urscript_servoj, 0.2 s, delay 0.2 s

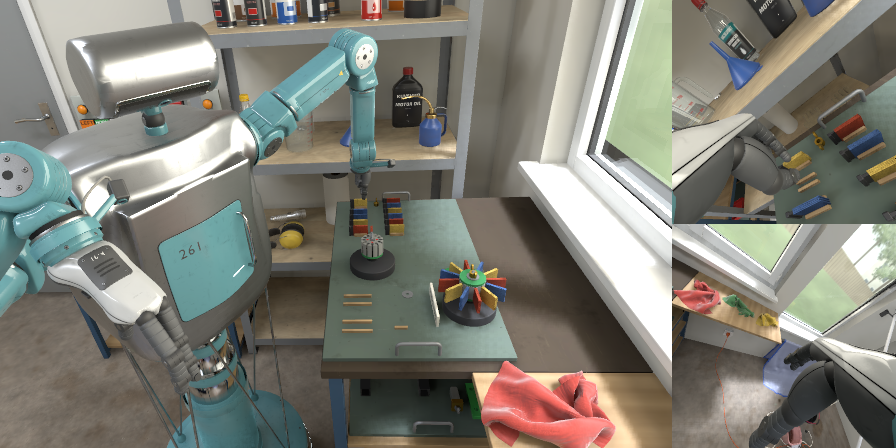R joints 81 58 -30 135 79 -115 60, 391 -267 1178, 0 0 -100, 100 0 0, 96, tips 15 -12 123, 21 106 124, 4 106 125. L joints -24 127 -63 117 -120 28 -2, 77 644 883, -1 0 -100, 67 -74 0, 5, tips 16 -32 124, 16 -62 125, 7 -43 74. Torso joints 317. Base. Camera 770 -412 1541, -52 68 -52, 81 58 -6
servoj([1.4057, 1.0101, -0.5211, 2.3536, 1.3782, -2.0137, 1.0541]) # right
rq_move(0) # right
set_thumb([0.015, -0.012, 0.123]) # right
set_index([0.021, 0.106, 0.124]) # right
set_middle([0.004, 0.106, 0.125]) # right
servoj([-0.4105, 2.2236, -1.0915, 2.0392, -2.0935, 0.4899, -0.0269]) # left
rq_move(241) # left
set_thumb([0.016, -0.032, 0.124]) # left
set_index([0.016, -0.062, 0.125]) # left
set_middle([0.007, -0.043, 0.074]) # left
set_torso([0.317])
set_base([0.000, 0.000, 0.0000])

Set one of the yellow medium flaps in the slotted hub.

servoj([1.4072, 1.0098, -0.5209, 2.3553, 1.3794, -2.0155, 1.0558]) # right
servoj([-0.2826, 2.1229, -1.2335, 1.9938, -2.4322, 0.5130, 0.0522]) # left
rq_move(240) # left
set_thumb([0.015, -0.033, 0.124]) # left
set_middle([0.006, -0.043, 0.074]) # left
